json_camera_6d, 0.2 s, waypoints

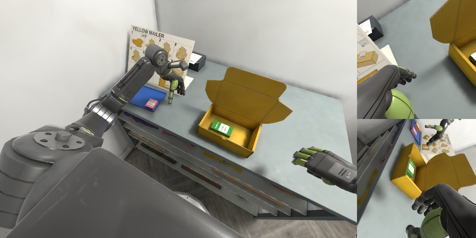R 425 161 468, 24 21 95, -72 -62 31, 30, tips 14 24 124, 21 69 125, 4 69 125, -13 70 122, -27 72 109. L -8 -105 664, 2 84 55, -51 48 -71, 96, tips 15 12 123, 21 -105 124, 4 -106 125, -12 -106 122, -27 -101 104. Base. Head 29 54. Camera 607, 0 -58 -81
{"right": {"position": [0.425, 0.161, 0.468], "rotation": [-0.657, 0.754, 0.000, -0.715, -0.624, 0.315], "gripper": 0.030, "thumb": [0.014, 0.024, 0.124], "index": [0.021, 0.069, 0.125], "middle": [0.004, 0.069, 0.125], "ring": [-0.013, 0.070, 0.122], "little": [-0.027, 0.072, 0.109]}, "left": {"position": [-0.008, -0.105, 0.664], "rotation": [0.857, 0.266, -0.441, -0.515, 0.477, -0.713], "gripper": 0.096, "thumb": [0.015, 0.012, 0.123], "index": [0.021, -0.105, 0.124], "middle": [0.004, -0.106, 0.125], "ring": [-0.012, -0.106, 0.122], "little": [-0.027, -0.101, 0.104]}, "base": [0.000, 0.000, 0.000], "head": [0.511, 0.946]}

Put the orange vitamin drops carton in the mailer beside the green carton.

{"right": {"position": [0.425, 0.161, 0.468], "rotation": [-0.657, 0.754, 0.000, -0.715, -0.623, 0.316], "gripper": 0.030, "thumb": [0.014, 0.024, 0.124], "index": [0.021, 0.069, 0.125], "middle": [0.004, 0.069, 0.125], "ring": [-0.013, 0.070, 0.122], "little": [-0.027, 0.072, 0.109]}, "left": {"position": [-0.054, -0.125, 0.685], "rotation": [0.840, 0.214, -0.499, -0.529, 0.533, -0.661], "gripper": 0.096, "thumb": [0.015, 0.011, 0.124], "index": [0.021, -0.106, 0.125], "middle": [0.004, -0.105, 0.125], "ring": [-0.012, -0.106, 0.121], "little": [-0.028, -0.104, 0.102]}, "base": [0.000, 0.000, 0.000], "head": [0.509, 0.946]}
